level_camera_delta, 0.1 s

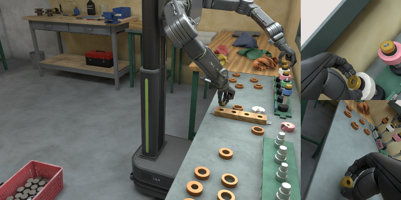R 350 536 1082, 0 100 0, 74 0 67, 19, tips 13 23 104, 20 55 105, 5 55 105, -8 33 52, -18 33 47. L 740 421 1313, 0 100 0, -84 0 54, 31, tips 13 -18 104, 20 -61 105, 5 -61 105, -8 -34 55, -18 -32 50. Base. Camera 563, 0 43 90, 100 0 0

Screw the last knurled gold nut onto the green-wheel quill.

R540468506500495500485t501513497i499492498m500493498r500500498l500500499 L500500500t500500500i500500500m500501500r500499499l500500499 B500500500
